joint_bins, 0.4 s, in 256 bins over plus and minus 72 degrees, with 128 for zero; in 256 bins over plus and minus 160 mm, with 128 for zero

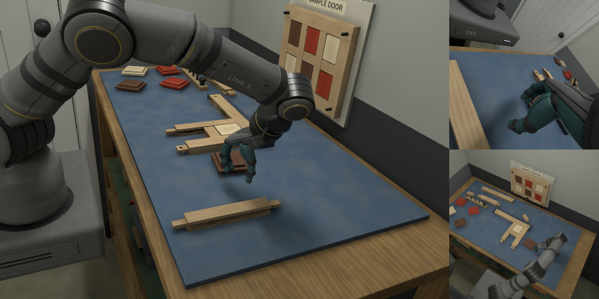R joints 46 39 37 86 6 80 -124, 449 -66 62, 2 -5 -100, -35 94 -5, 45, tips 12 11 105, 18 68 105, 3 68 105. Torso joints 525. Base. Camera 150 -642 482, 36 79 -49, 92 -39 6

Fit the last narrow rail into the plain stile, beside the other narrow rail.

139 131 124 127 137 126 131 142 128 128 128 128 128 128 128 128 128 128 128 128 128
